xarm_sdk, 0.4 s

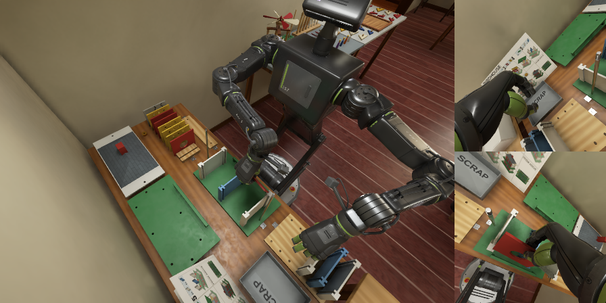R 444 132 236, -44 -2 -90, 90 -5 -44, 1, tips 15 39 124, 24 55 125, 6 55 126, -10 43 56, -22 42 51. L 502 400 290, 0 -1 -100, -97 25 0, 20, tips 15 -29 125, 23 -65 125, 6 -64 125, -10 -40 66, -22 -39 60. Base. Camera 779 336 939, -39 -42 -82, -76 64 4
right.set_servo_cartesian([443.9, 131.9, 235.7, -154.1, 2.3, 88.0])
right.set_gripper_position(10)
right.move_thumb(15.3, 38.6, 124.4)
right.move_index(24.2, 54.8, 125.5)
right.move_middle(6.3, 54.7, 125.6)
right.move_ring(-10.1, 42.7, 55.8)
right.move_little(-22.1, 42.0, 50.7)
left.set_servo_cartesian([501.7, 399.9, 289.8, 179.9, -0.6, -104.8])
left.set_gripper_position(179)
left.move_thumb(14.7, -29.3, 124.5)
left.move_index(23.4, -64.7, 125.0)
left.move_middle(6.5, -64.4, 125.5)
left.move_ring(-9.9, -40.4, 66.1)
left.move_little(-21.5, -39.1, 59.6)
base.move(0.0, 0.0, 0.0)

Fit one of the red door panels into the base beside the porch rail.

right.set_servo_cartesian([438.9, 128.0, 237.2, -158.4, 1.1, 89.6])
right.set_gripper_position(0)
right.move_thumb(16.0, 53.1, 119.3)
right.move_index(22.6, 48.3, 123.1)
right.move_middle(5.5, 46.6, 121.5)
right.move_ring(-10.6, 42.2, 56.4)
right.move_little(-21.7, 42.0, 50.5)
left.set_servo_cartesian([502.2, 400.1, 289.3, 179.9, -0.6, -104.8])
left.set_gripper_position(182)
left.move_thumb(14.7, -29.4, 124.5)
left.move_middle(6.5, -65.0, 125.6)
left.move_ring(-9.9, -40.4, 65.7)
left.move_little(-21.6, -39.3, 59.6)
